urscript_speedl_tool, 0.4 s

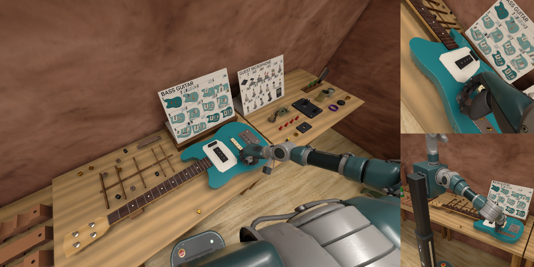R 238 696 348, 1 100 1, -77 0 63, 26, tips 15 26 124, 24 68 126, 6 67 125, -10 40 64, -22 40 57. Base. Head -17 53. Camera 769, 0 80 60, 100 0 0

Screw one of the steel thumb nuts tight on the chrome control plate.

speedl(in_tool([0.004, 0.000, -0.001, 0.00, 0.00, -0.77]), a=5)
rq_move(186)
set_thumb([0.000, 0.000, 0.000])
set_index([0.000, 0.000, 0.000])
set_middle([0.000, 0.000, 0.000])
set_ring([0.000, -0.001, 0.002])
set_little([-0.001, -0.003, 0.001])
set_base([0.000, 0.000, -0.002])
set_head([0.00, 0.00])
